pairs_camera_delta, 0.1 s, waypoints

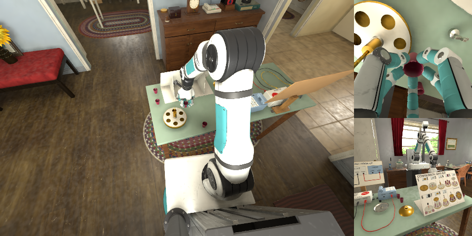R 59 -103 898, 1 52 85, 98 18 -12, 30, tips 0 -22 146, 22 -7 146, 14 19 146, -14 18 146, -21 -7 147. Base. Camera 837, 0 -53 -85

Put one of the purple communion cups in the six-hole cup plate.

position x=-68 y=-11 z=-27 rotation rx=-0.2 ry=-0.6 rz=-0.4 grip=-15 thumb thumb_x=+0 thumb_y=+5 thumb_z=-2 index index_x=-7 index_y=+2 index_z=-3 middle middle_x=-4 middle_y=-6 middle_z=-3 ring ring_x=+4 ring_y=-6 ring_z=-3 little little_x=+7 little_y=+3 little_z=-3 | base forward=+0 left=+0 turn_left=+0.0
